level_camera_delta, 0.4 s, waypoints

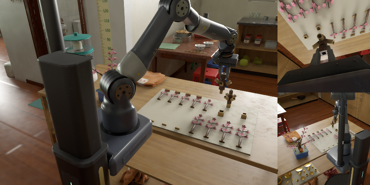R 433 442 1069, 14 96 22, -85 0 52, 23. Base. Camera 1449, -1 44 90, 100 3 0

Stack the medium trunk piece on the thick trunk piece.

R371440546500504501477 B500500500
